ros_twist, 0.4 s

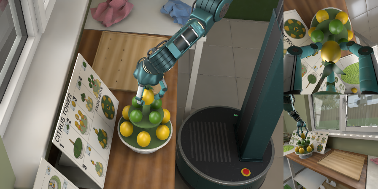R 466 377 248, 0 0 -100, -51 86 0, 47, tips 0 -32 152, 28 16 152, -27 15 152. Base. Camera 504 1354 1320, -1 -68 -74, -100 -2 4

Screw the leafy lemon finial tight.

twist: {linear: {x: 0.001, y: 0.000, z: 0.001}, angular: {x: 0.00, y: 0.00, z: 1.03}}
gripper: {position: 0.047}
thumb: {thumb_x: 0.000, thumb_y: 0.002, thumb_z: -0.001}
index: {index_x: 0.000, index_y: 0.001, index_z: 0.001}
middle: {middle_x: 0.007, middle_y: -0.006, middle_z: -0.001}
cmd_vel: {linear: {x: 0.000, y: 0.000}, angular: {z: 0.000}}
